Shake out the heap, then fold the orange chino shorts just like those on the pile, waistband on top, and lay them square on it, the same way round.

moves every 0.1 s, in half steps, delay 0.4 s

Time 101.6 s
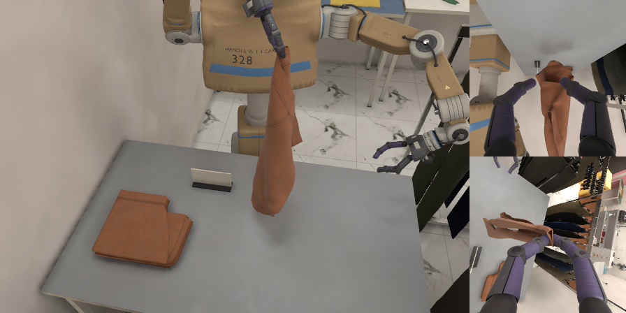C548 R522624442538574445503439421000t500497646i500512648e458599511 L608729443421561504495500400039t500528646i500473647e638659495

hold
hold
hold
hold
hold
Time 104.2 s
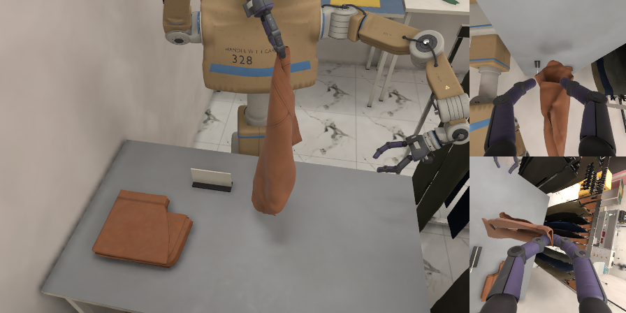C548 R522624442538574445504439421000t500497646i500512648e458599511 L608729443421561504494500400039t500528646i500473647e638659495

hold
hold
hold
hold
hold
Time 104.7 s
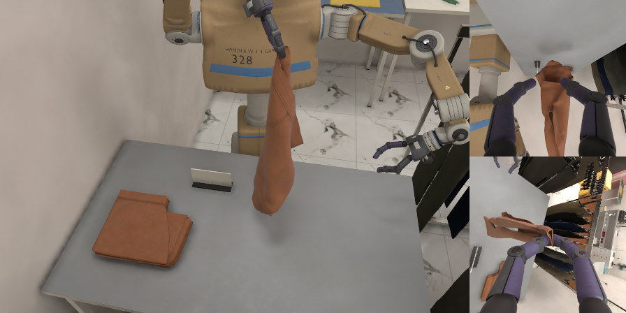C548 R522624442538574445504439421000t500497646i500512648e458599511 L608729443421561504494500400039t500528646i500473647e638659495

L487490504
L472484506501498503500
L457474509500494504500
L447468511499492506500
L442464513498492508500
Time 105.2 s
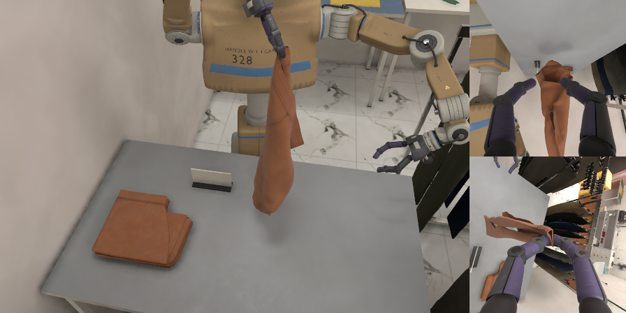C548 R522624442538574445504439421000t500497646i500512648e458599511 L608729443421561504495500400039t500528646i500473647e638659495

R497498505 L437464512500492509500
L435462512500492509500
L435462512500492509500
L433460512499492511500
L434462513500492509500
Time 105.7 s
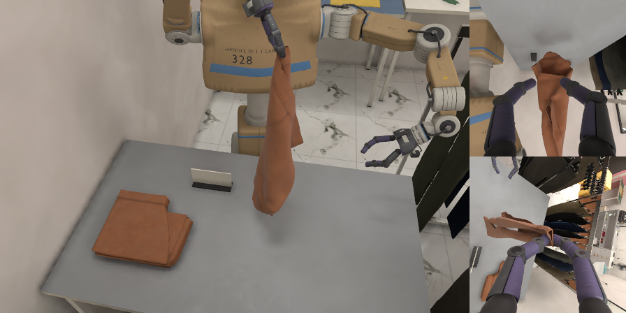C548 R522624442538574445504439421000t500497646i500512648e458599511 L596723445418557500500499400039t500528646i500473647e643658501

L435462512500492509500
L435462512500490509500
L433462512499490511500
L434462513499492511500
L438464511498494508500
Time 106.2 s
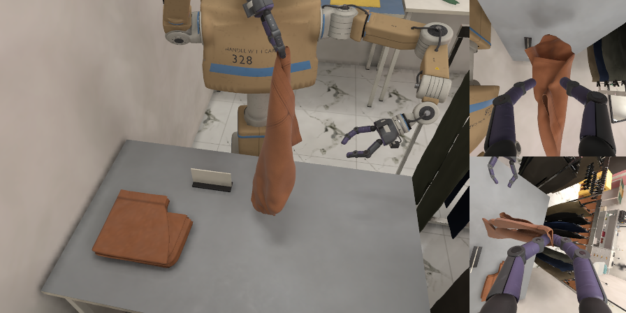C548 R523624442538574445504439421000t500497646i500512648e458599511 L579714447414551494507499400039t500528646i500472647e648661509

L444468509499494506500
L452472509499494506500
L467480508499494506500
L481488506
hold
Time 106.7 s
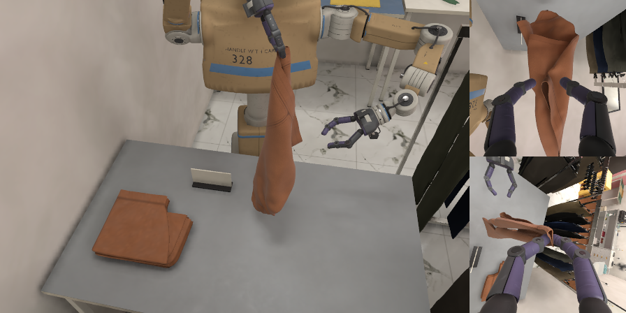C548 R523624442538574445504439421000t500497646i500512648e458599511 L563705449412545487514499401039t500528646i500472647e650663511

hold
hold
hold
hold
L488496501
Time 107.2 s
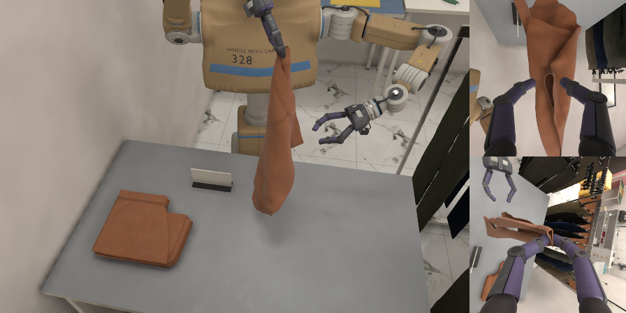C548 R523624442538574445504439421000t500497646i500512648e459599511 L557702450411542484517500402039t500528646i500472647e650664511

L479496496
L468496492
L461496489
L456494489
L453494487
L455494488
L458496490
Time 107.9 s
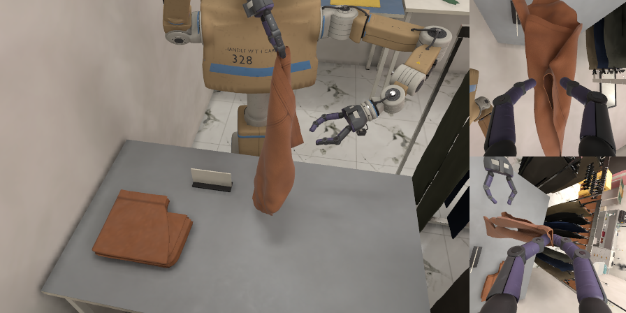C548 R523624442538574445504439421000t500497646i500512648e458599511 L554701448411542484517500401039t500528646i500472647e648664508

L466496491
L474496493
L485496499
hold
hold
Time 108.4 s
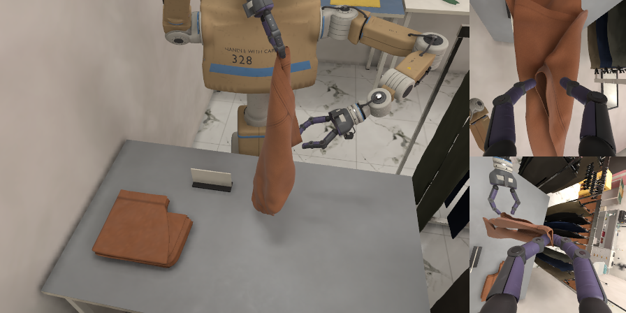C548 R523624442538574445504439421000t500497646i500512648e459599511 L543701445411542485517500401039t500528646i500472647e642665500

hold
hold
hold
hold
hold
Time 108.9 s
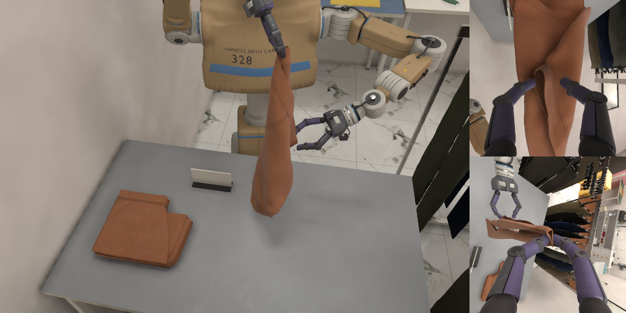C548 R523624442538574445504439421000t500497646i500512648e459599511 L540701443411542484517500401039t500528646i500472647e641665498

hold
hold
Lt500495500i500505500
hold
Lt500495500i500505500
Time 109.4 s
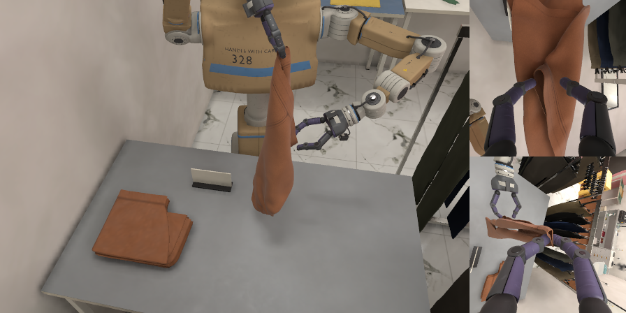C548 R523624442538574445504439421000t500497646i500512648e459599511 L540701443411542484517500401039t500528646i500472647e641665498

Lt500495500i500505500
Lt500495500i500505500
Lt500495500i500505500
Lt500495500i500505500
Lt500495500i500505500
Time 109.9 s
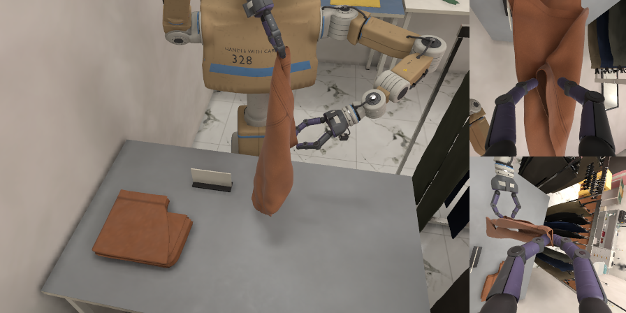C548 R523624442538574445504439421000t500497646i500512648e459599511 L540701443411542484517500401031t500524646i500477647e641665498

Lt500495500i500505500
Lt500495500i500505500
Lt500495500i500505500
Lt500495500i500505500
Lt500495500i500506500
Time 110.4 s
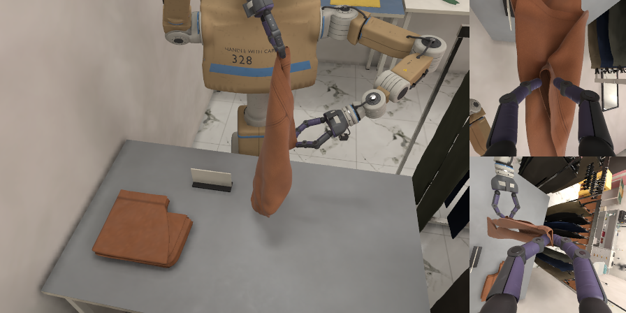C548 R523624442538574445504439421000t500497646i500512648e459599511 L540701443411542484517500401017t500516646i500483647e641665498

Lt500495500i500506500
Lt500495500i500506500
Lt500494500i500506500
Lt500493499i500508499
Lt500493497i500510496
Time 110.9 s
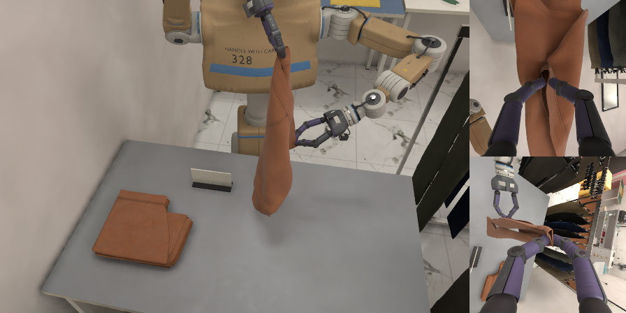C548 R523624442538574445504439421000t500497646i500512648e459599511 L540701443411542484517500401002t500509646i500490647e641665498

Lt500481490i500527485
Lt500471482i500539473
Lt500468479i500543468
Lt500468480
Lt500469480i500543469
hold
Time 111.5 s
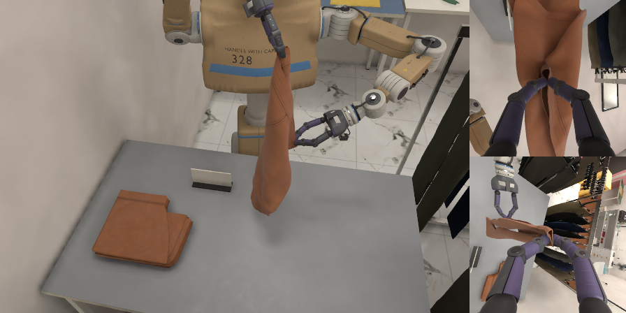C548 R523624442538574445504439421000t500497646i500512648e459599511 L540701443411542484517500401000t500508648i500492649e641665498

hold
hold
hold
hold
hold
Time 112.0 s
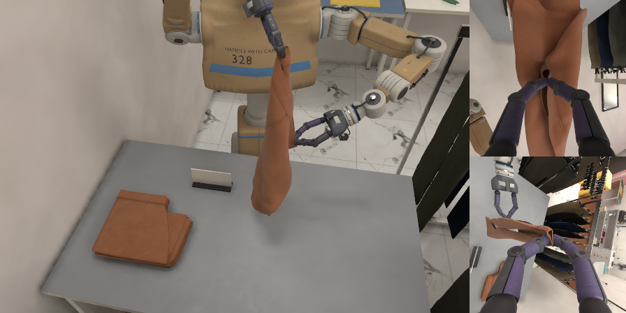C548 R523624442538574445504439421000t500497646i500512648e459599511 L540701443411542484517500401000t500507647i500492648e641665498

hold
hold
hold
hold
hold
Lt500473482
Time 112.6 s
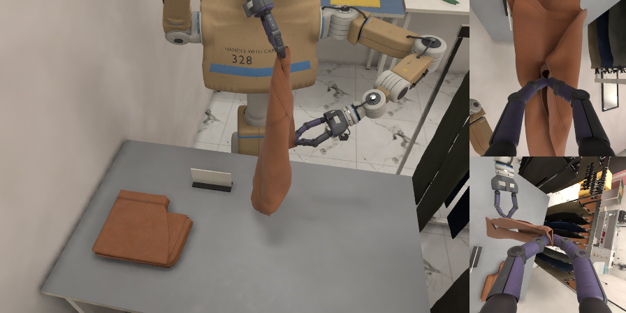C548 R523624442538574445504439421000t500497646i500512648e459599511 L540701443411542484517500401000t500507647i500492648e641665498

Lt500476485i500536475
L500496504t500496495i500514490
L503496504t500516500i500483499
L503494504t500529500i500470499
L503494504i500469501
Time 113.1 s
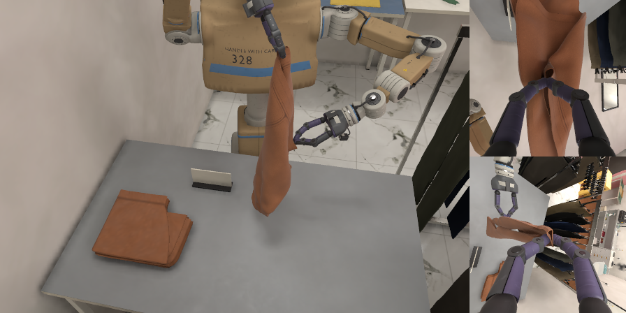C548 R523624442538574445504439421000t500497646i500512648e459599511 L540701443411542484517500401000t500504646i500495647e641665498

L504492505t500521500i500478501
L507492504i500490500
L507494504
L504494505e503492499
L504494505
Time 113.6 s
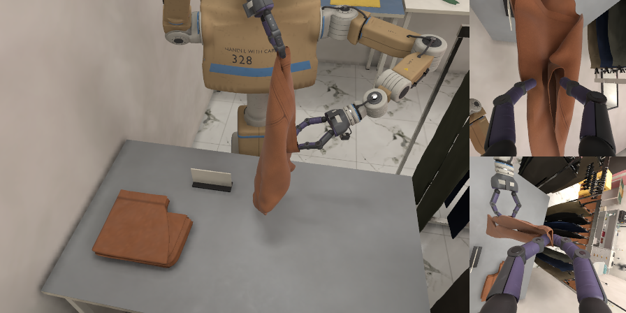C548 R523624442538574445504439421000t500497646i500512648e459599511 L541700444411542484517500402045t500531646i500469647e641665498

L504492505
R495498504 L505494503
L505494503
L507494504
L506492505
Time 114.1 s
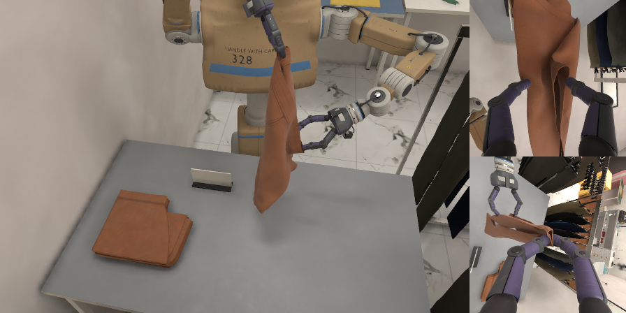C548 R523624442538574445504439421000t500497646i500512648e458599510 L544699444411542484517500402058t500538646i500463647e642663500

L504492505
L503494504
L503494504
hold
hold
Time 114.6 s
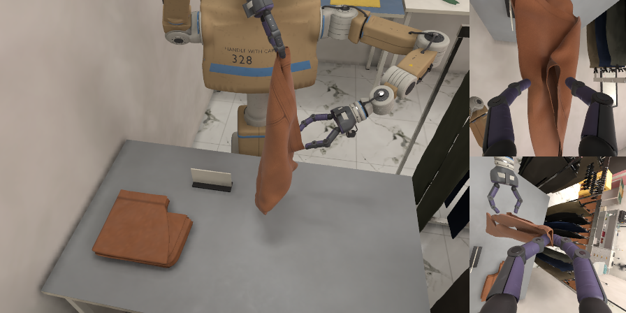C548 R523624442538574445504439421000t500497646i500512648e458599510 L546698444411542484517500401058t500538646i500463647e643663501

hold
hold
hold
hold
hold
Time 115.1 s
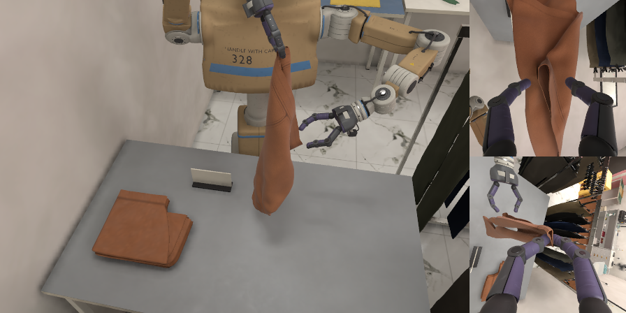C548 R522624442538574445504439421000t500497646i500512648e458599510 L546698444411542484517500401058t500538646i500463647e644662502

hold
hold
hold
hold
hold
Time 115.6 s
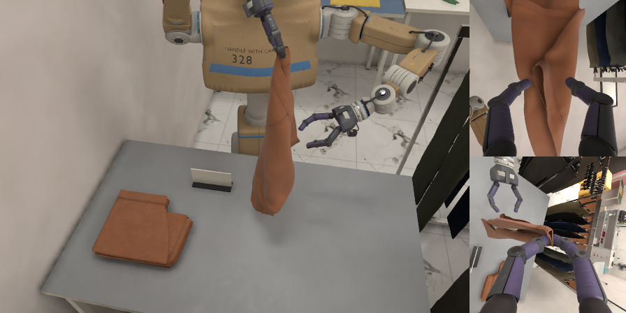C548 R522624442538574445504439421000t500497646i500512648e458599510 L546698444411542484517500401058t500538646i500463647e644662502

hold
hold
hold
hold
hold
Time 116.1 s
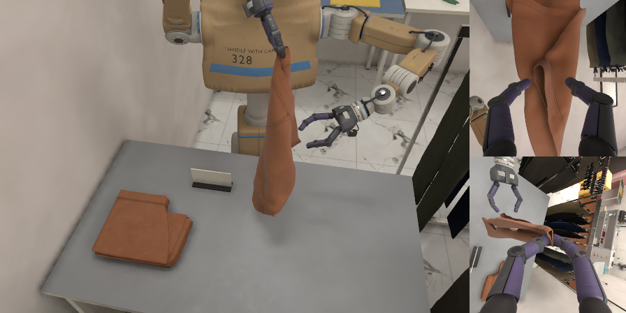C548 R522624442538574445504439421000t500497646i500512648e458599510 L546698444411542484517500401058t500538646i500463647e644662502

hold
hold
hold
hold
hold
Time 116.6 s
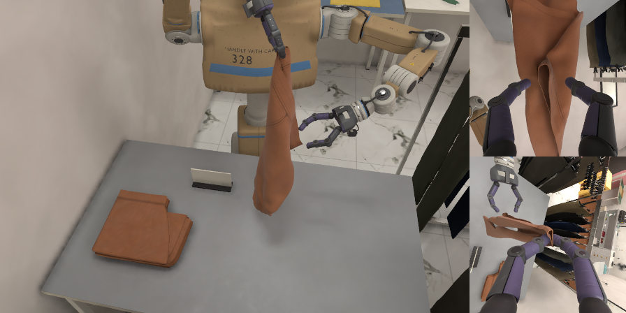C548 R522624442538574445504439421000t500497646i500512648e458599510 L546698444411542484517500401058t500538646i500463647e644662502

hold
hold
hold
hold
hold
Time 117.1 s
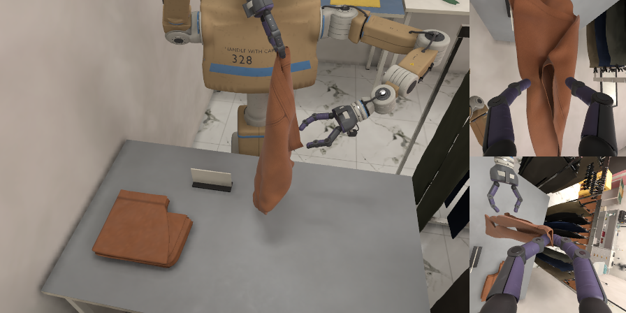C548 R522624442538574445504439421000t500497646i500512648e458599510 L546698444411542484517500401058t500538646i500463647e644662502

hold
hold
hold
hold
hold
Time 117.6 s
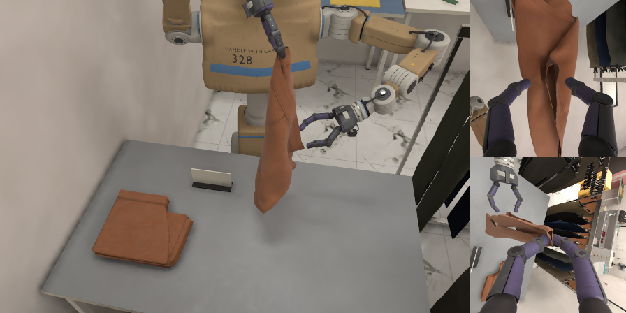C548 R522624442538574445504439421000t500497646i500512648e458599510 L546698444411542484517500401058t500538646i500463647e644662502

hold
hold
hold
hold
hold
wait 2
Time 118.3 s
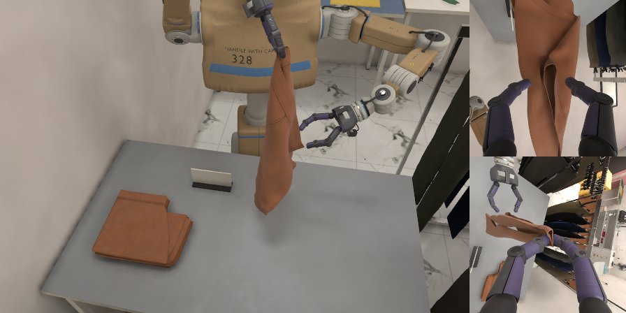C548 R522624442538574445504439421000t500497646i500512648e458599510 L546698444411542484517500401058t500538646i500463647e644662502

hold
hold
hold
hold
hold
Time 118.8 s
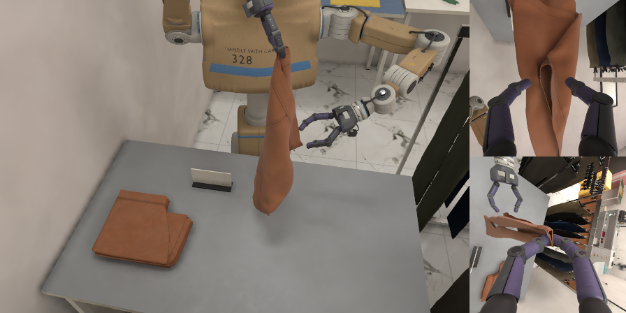C548 R522624442538574445504439421000t500497646i500512648e458599510 L546698444411542484517500401058t500538646i500463647e644662502

hold
hold
hold
hold
hold
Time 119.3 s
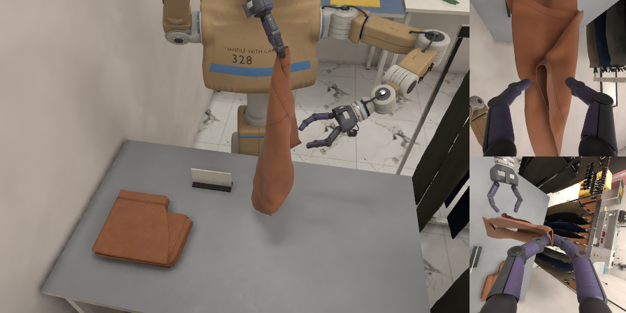C548 R522624442538574445504439421000t500497646i500512648e458599510 L546698444411542484517500401058t500538646i500463647e644662502

hold
hold
hold
hold
hold
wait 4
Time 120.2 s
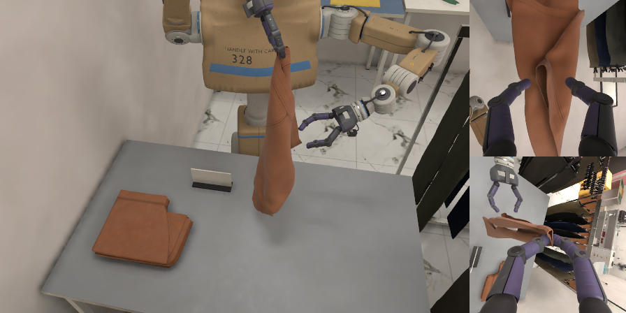C548 R522624442538574445504439421000t500497646i500512648e458599510 L546698444411542484517500401058t500538646i500463647e644662502

hold
hold
hold
hold
hold
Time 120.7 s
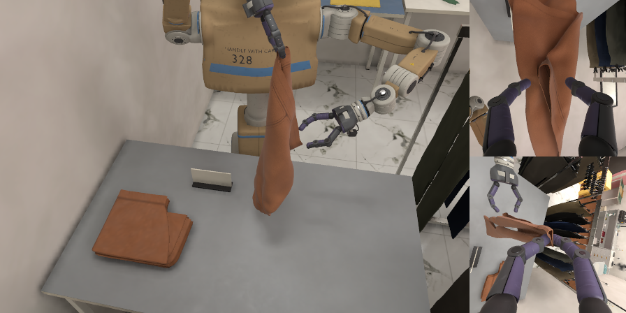C548 R522624442538574445504439421000t500497646i500512648e458599510 L546698444411542484517500401058t500538646i500463647e644662502

hold
hold
hold
hold
hold
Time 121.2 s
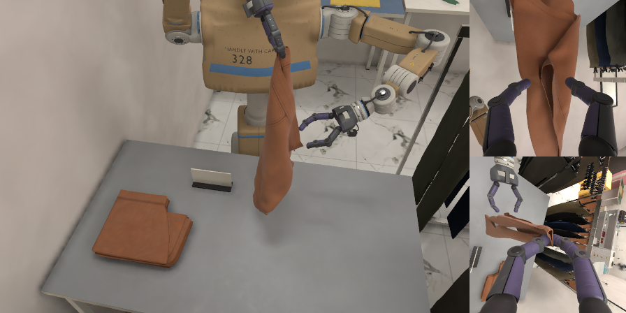C548 R522624442538574445504439421000t500497646i500512648e458599510 L546698444411542484517500401058t500538646i500463647e644662502

L490502502
L484506501
L473510500
L469514500
L464516499
L464516499
L470510500
